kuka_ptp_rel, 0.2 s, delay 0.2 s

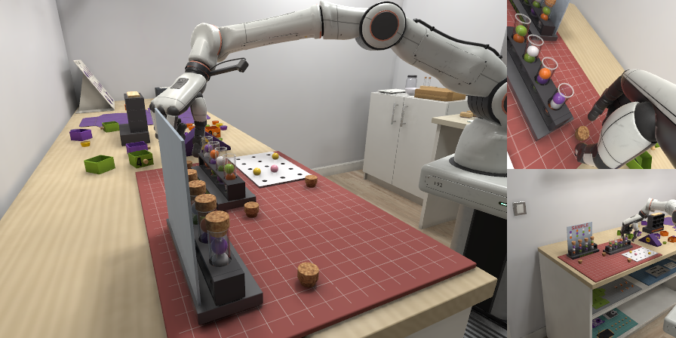R joints 40 56 43 15 77 -94, 736 -402 51, 2 1 -100, 94 35 2, 27, tips 21 33 177, 22 100 178, 9 62 105, -14 57 94, -30 55 85. Torso joints 427. Camera 1007 302 277, -52 -78 -35, -83 56 -2

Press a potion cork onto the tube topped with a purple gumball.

PTP_REL {A1 0.06, A2 0.18, A3 0.25, A4 0.27, A5 -0.38, A6 -0.21}
GRIP(15.9)
SET_thumb({thumb_x 0.1, thumb_y 2.8, thumb_z 0.0})
SET_index({index_x 0.1, index_y -3.9, index_z 0.1})
